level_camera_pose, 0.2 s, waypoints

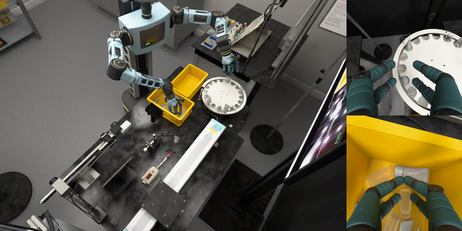R 98 1280 823, 36 88 -29, -42 -12 -90, 0, tips 19 -7 130, 19 6 130, -19 18 131, -19 -14 130. L 447 1102 1030, 46 81 -36, -68 5 -73, 30, tips 19 23 131, 19 -23 131, -19 -23 131, -19 23 131. Base. Camera 2110, 5 85 53, 100 -5 0
R525820456536588471458488410000t500500500i500500500m500500500r500500500 L612776508546581464432505427030t500500500i500500500m500500500r500500500 B500500500

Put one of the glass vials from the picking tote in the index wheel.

R525811455537588470457488410000t500502499i500498499m500494498r500503499 L612776507546581464432505427030t500499500
